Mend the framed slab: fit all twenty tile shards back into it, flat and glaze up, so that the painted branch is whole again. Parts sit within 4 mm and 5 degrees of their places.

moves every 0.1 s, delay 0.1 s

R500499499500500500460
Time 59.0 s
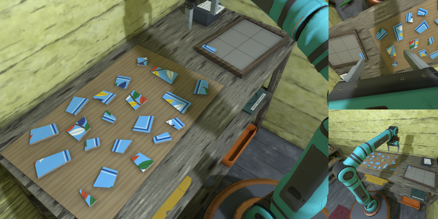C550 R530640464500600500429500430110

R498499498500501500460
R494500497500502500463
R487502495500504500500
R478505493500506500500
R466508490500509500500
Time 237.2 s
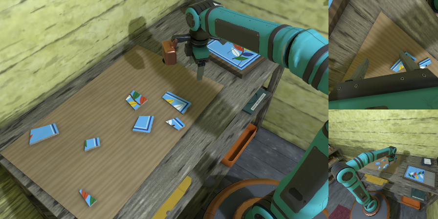C550 R527693459500600500522500402085

R442504442500511500500
R441505442500511501500
R442507442500510501500
R443508443499510501500
R446511446499510501500
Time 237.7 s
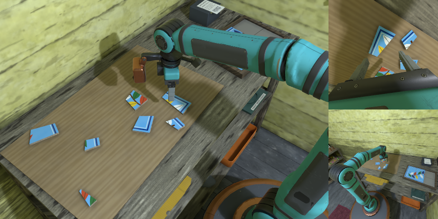C550 R503695435501600501507501400085

R449513450499509501500
R455515456499508501500
R462516463499506501500
R473516473500505501500
R482515482
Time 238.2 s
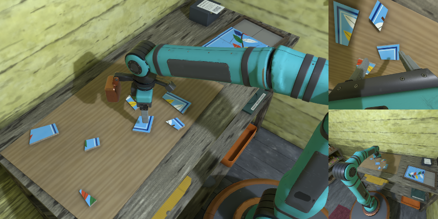C550 R484701416500600500495500400085

R491512490
R496507496
R499503498
R500501499
hold
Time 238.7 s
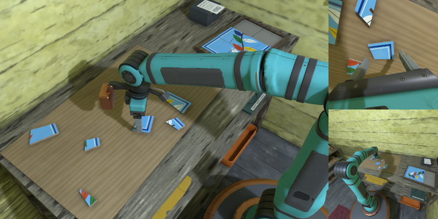C550 R481705413500600500493500400085

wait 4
R501499500
R502499501
hold
hold
hold
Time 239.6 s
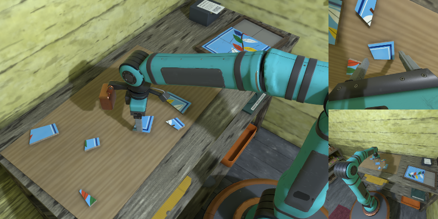C550 R481706413500600500493500400085

hold
R501503500
R502508500
R502514500
R501516500
R501514500
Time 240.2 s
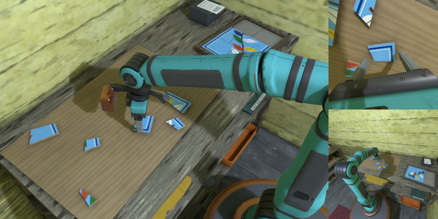C550 R481709413500600500493500400085

R501510500
R501505499
hold
hold
hold
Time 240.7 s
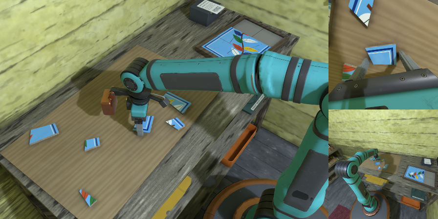C550 R481712413500600500493500400085

R501499500500500500482
hold
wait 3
R501495500500500500495
R501491500
R501486500
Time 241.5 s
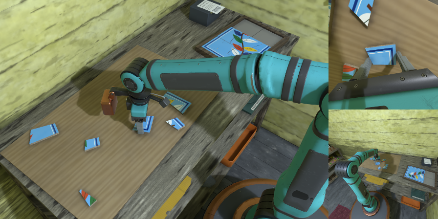C550 R481712413500600500493500400070

R501484499
R501487499
hold
hold
hold
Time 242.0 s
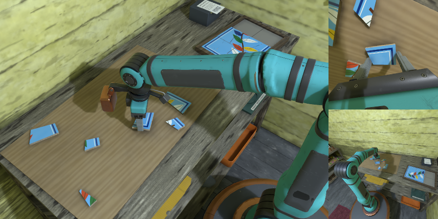C550 R481708413500600500493500400070

hold
R502495501
R504491503
R511487509500498500500
R520485516500497500500
R532484526500495500500
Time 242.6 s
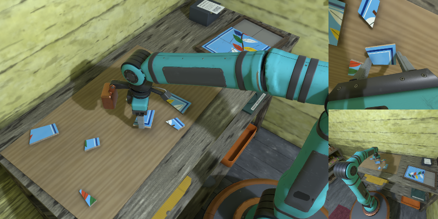C550 R483705415500600500494500400070

R541484535500493500500
R550485543500491500500
R556487548500489499500
R561489551500489499500
R563491553501488499500
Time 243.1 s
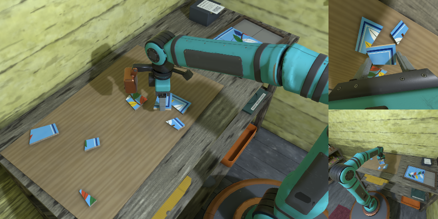C550 R501699431499600499506499400070

R564492554501488499500
R564493554501488499500
R564494554501488499500
R564495554501488499500
R564496554501488499500
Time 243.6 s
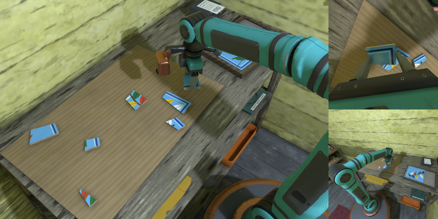C550 R526697454499600500523500403070

R564497554501488499500
R564497554500488499500
R564498554500489499500
R564499555501489499500
R564499555501488499500
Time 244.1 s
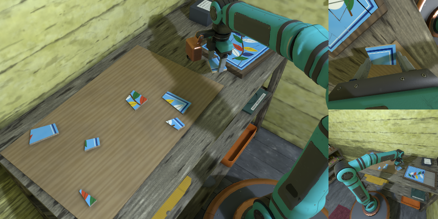C550 R552696477499600499539500408070

R564500555501488499500
R564500554501488499500
R564501554501488499500
R564502554500488499500
R564503554500488499500
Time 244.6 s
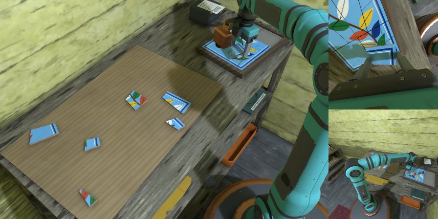C550 R578696500499600500554500416070

R563504554500488499500
R563505554501488499500
R562506553501489500500
R560508551501489500500
R557509548501490499500
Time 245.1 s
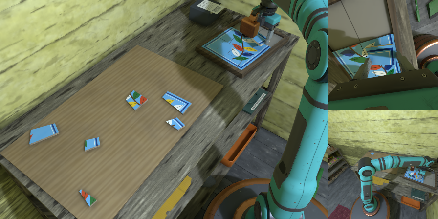C550 R604699522499600500568500426070

R550510543500491499500
R543511537500492499500
R532512527500494499500
R522511519501496499500
R513508510
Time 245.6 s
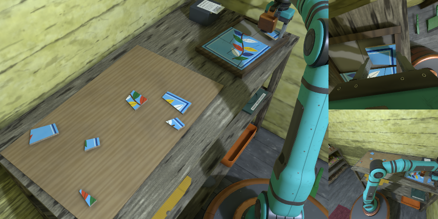C550 R623704539500600499576500435070

R506506505501499500500
hold
hold
R500499499
hold
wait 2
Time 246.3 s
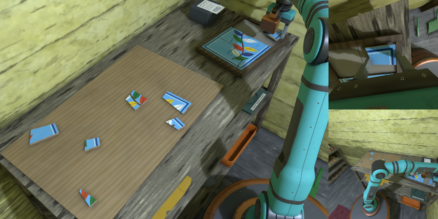C550 R625706541500600500577500436070

hold
R499498498
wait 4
R500500498
R500501498
R500503499
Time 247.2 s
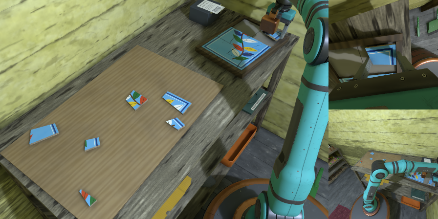C550 R625706540500600500577500436070

R500504499
R501504499
R502503499
R503501499
R503500499
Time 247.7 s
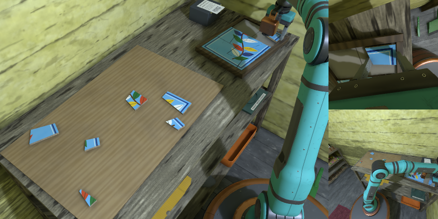C550 R625708540500600500577500436070

hold
R501499498
hold
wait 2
R500498499500500500510
R500498499500500500506
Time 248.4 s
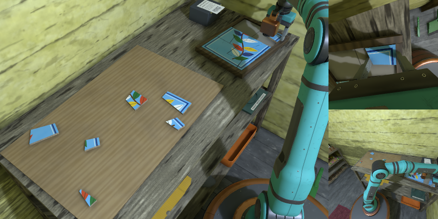C550 R626709540500600500577500436070

hold
hold
R500495499
R500489499
R500484499
R500480499
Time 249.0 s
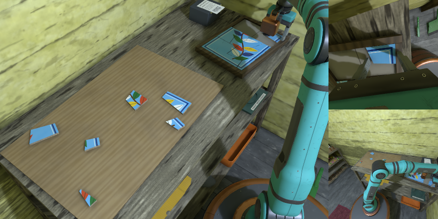C550 R626707540500600500577500436076

R500483499
R500488498
hold
R500497499
hold
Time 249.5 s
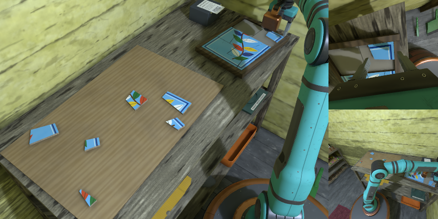C550 R626702540500600500577500436076

hold
R498496497500500500486
R495492495500501500500
R487488489500504500500
R479486483500507500500
R467486473500511500500
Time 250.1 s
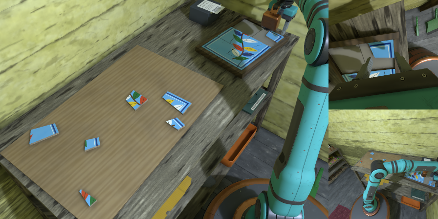C550 R624701539500600500576500435062

R457486464500515500500
R447487457500518500500
R441489452500521500500
R437491450500522500500
R435492448500522501500
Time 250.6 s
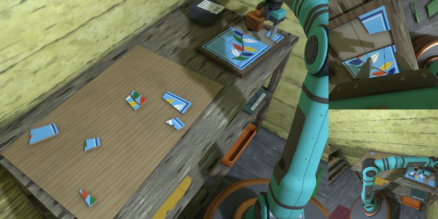C550 R606696525500600500560500420062

R434493448500522501500
R434494447500522501500
R434495447500523501500
R434495447500523501500
R433495447500523501500
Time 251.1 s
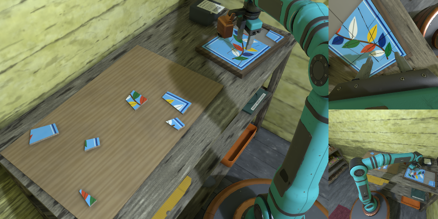C550 R579694504501600500531500405062

R433496447500523501500
R433497447500523501500
R434498447500523501500
R434498447499522501500
R433499447499522501500
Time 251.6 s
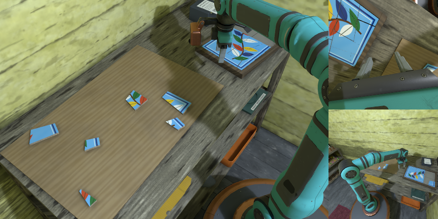C550 R552693482501600501498501400062

R433498447500522501500
R433499447500523501500
R434500447500523501500
R433500448499523501500
R433500448499523501500
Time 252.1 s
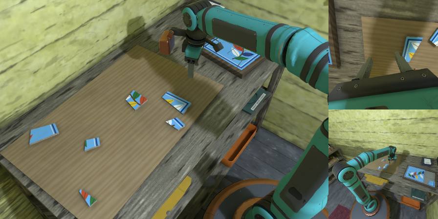C550 R522693458501600501463501407062

R433501448500523501500
R433502448500523501500
R433502447500523501500
R433503447499523501500
R433504447499522501500
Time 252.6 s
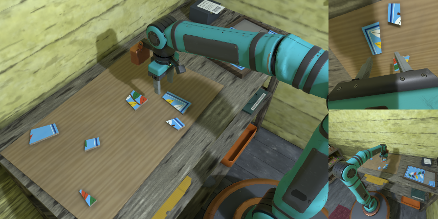C550 R497694438501600501437501422062

R433505448499522501500
R434505448500522501500
R434506448500523501500
R434508448500523501500
R436509450499522501500
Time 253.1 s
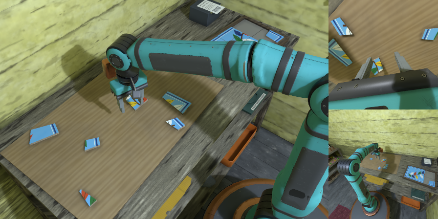C550 R470696417500600501416501446062

R439511453499520500500
R447512459499518501500
R454514465499515501500
R466514474500512501500
R477513482500508500500
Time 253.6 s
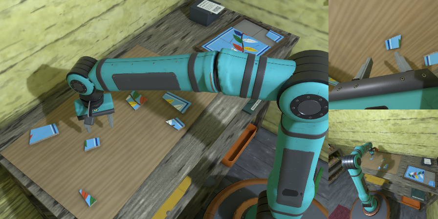C550 R446701398500600500404500472062

R487510490500505500500
R494506495
R498503498
R500501499
hold
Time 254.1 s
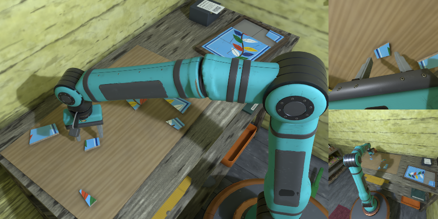C550 R439705393500600501402501480062

hold
hold
hold
R502499500
R503499501
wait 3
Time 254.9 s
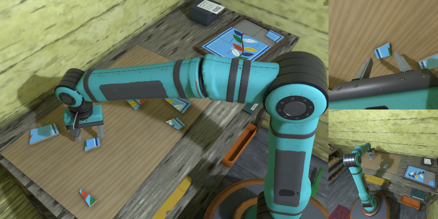C550 R440706393500600500402500480062

hold
R502503500
R502508501
R502513501
R502516500
R502514500
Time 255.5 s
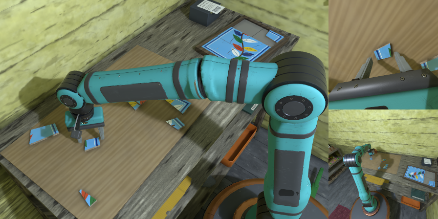C550 R440709393500600500402501480062

R502510500
R501504500
hold
hold
hold
R501499500500500501481
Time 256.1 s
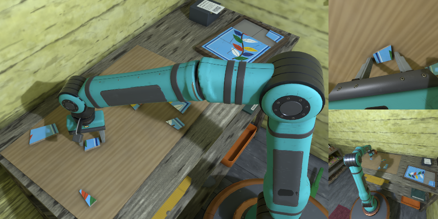C550 R440713393500600500402501480062

hold
hold
hold
R501496500
R501492500500500500495
R501488500
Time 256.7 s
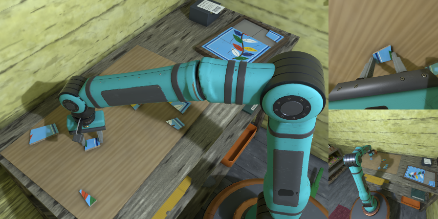C550 R440712393500600500402500480047

R502484500
R502485500
hold
R501495500
hold
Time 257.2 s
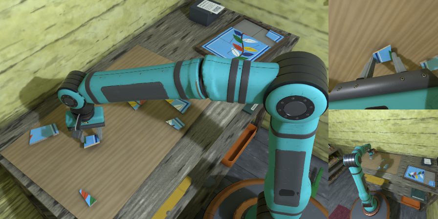C550 R440708393500600500402500480047

hold
hold
R503495501
R505492504
R512488510500499500500
R521486517
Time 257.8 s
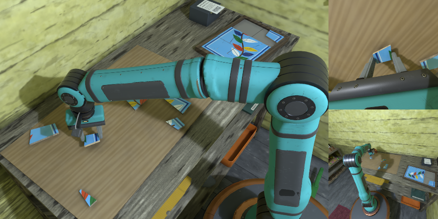C550 R441706394500600500402500480047

R532484527500497500500
R543484537500497500500
R551486545500496500500
R557488550500496500500
R561490553500495500500
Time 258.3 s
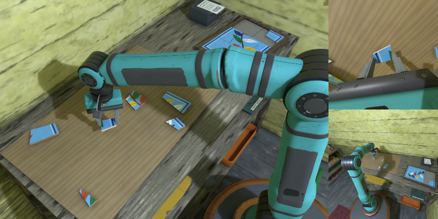C550 R456701408500600500403500476047

R563490554501495500500
R564492555501495499500
R564493556501495499500
R564494556501495499500
R564495556501495499500
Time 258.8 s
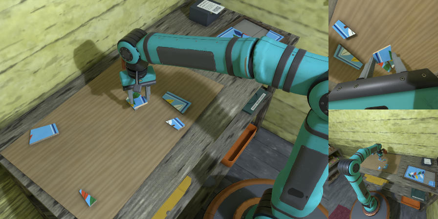C550 R481698431500600500405499469047

R564495556501495500500
R564496556501494500500
R564496556500494499500
R564497556500495499500
R564498556501495499500
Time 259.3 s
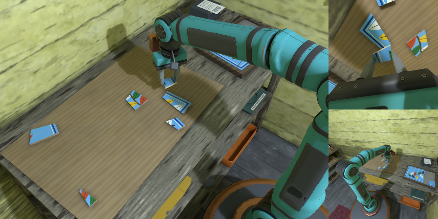C550 R507696454499600499408499461047

R564498556501495499500
R564498556501495499500
R563499556501495499500
R563499556501495499500
R564500556501495499500
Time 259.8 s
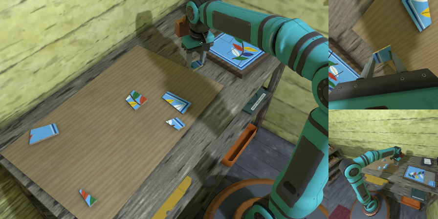C550 R533696478499600500411499455047

R564500556501495499500
R564500556501495500500
R563501556500495500500
R563501556500494499500
R563502556500494499500
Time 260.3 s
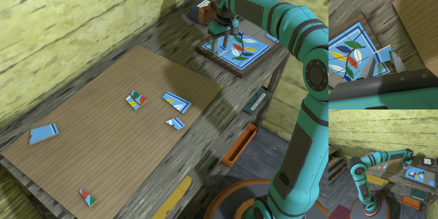C550 R559696501499600500414499449047

R564503556501495499500
R564503555501495499500
R563504555501495499500
R563505555501495499500
R562506555500495499500
